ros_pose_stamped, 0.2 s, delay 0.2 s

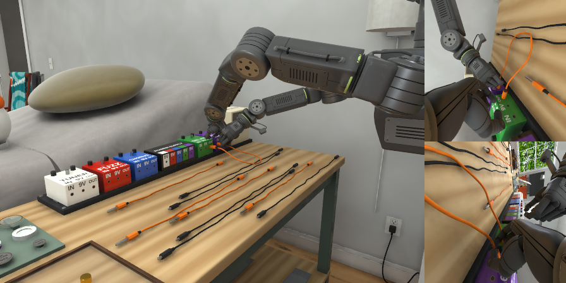R 705 -74 801, 61 1 -79, -1 100 0, 0, tips 14 30 91, 16 45 93, 6 38 55, -9 35 48, -18 35 44. L 687 35 860, 64 0 -77, 0 100 0, 8, tips 14 -25 91, 15 -54 92, 6 -37 62, -8 -34 55, -18 -33 50. Base. Camera -12 930 1135, 59 -77 -25, -79 -61 -1
right_pose: {position: {x: 0.7053, y: -0.0736, z: 0.8012}, orientation: {x: -0.002, y: 0.946, z: 0.002, w: 0.324}}
right_gripper: {position: 0.0000}
right_thumb: {thumb_x: 0.0139, thumb_y: 0.0304, thumb_z: 0.0910}
right_index: {index_x: 0.0160, index_y: 0.0452, index_z: 0.0927}
right_middle: {middle_x: 0.0056, middle_y: 0.0376, middle_z: 0.0546}
right_ring: {ring_x: -0.0089, ring_y: 0.0352, ring_z: 0.0484}
right_little: {little_x: -0.0184, little_y: 0.0346, little_z: 0.0443}
left_pose: {position: {x: 0.6868, y: 0.0346, z: 0.8600}, orientation: {x: 0.001, y: 0.941, z: 0.000, w: 0.339}}
left_gripper: {position: 0.0075}
left_thumb: {thumb_x: 0.0140, thumb_y: -0.0252, thumb_z: 0.0909}
left_index: {index_x: 0.0148, index_y: -0.0536, index_z: 0.0918}
left_middle: {middle_x: 0.0056, middle_y: -0.0370, middle_z: 0.0621}
left_ring: {ring_x: -0.0080, ring_y: -0.0339, ring_z: 0.0554}
left_little: {little_x: -0.0181, little_y: -0.0330, little_z: 0.0500}
base: {forward: 0.0000, left: 0.0000, turn_left: 0.000}

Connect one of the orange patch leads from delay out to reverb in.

right_pose: {position: {x: 0.7026, y: -0.0733, z: 0.8026}, orientation: {x: -0.003, y: 0.946, z: 0.003, w: 0.324}}
right_thumb: {thumb_x: 0.0148, thumb_y: 0.0291, thumb_z: 0.0900}
right_index: {index_x: 0.0155, index_y: 0.0488, index_z: 0.0913}
right_middle: {middle_x: 0.0057, middle_y: 0.0371, middle_z: 0.0581}
right_ring: {ring_x: -0.0088, ring_y: 0.0341, ring_z: 0.0514}
right_little: {little_x: -0.0179, little_y: 0.0336, little_z: 0.0463}
left_pose: {position: {x: 0.6847, y: 0.0342, z: 0.8608}, orientation: {x: 0.001, y: 0.941, z: 0.000, w: 0.339}}
left_thumb: {thumb_x: 0.0141, thumb_y: -0.0252, thumb_z: 0.0909}
left_index: {index_x: 0.0145, index_y: -0.0538, index_z: 0.0912}
left_middle: {middle_x: 0.0055, middle_y: -0.0370, middle_z: 0.0622}
left_ring: {ring_x: -0.0080, ring_y: -0.0339, ring_z: 0.0556}
left_little: {little_x: -0.0180, little_y: -0.0330, little_z: 0.0500}
base: {forward: -0.0001, left: 0.0000, turn_left: 0.000}
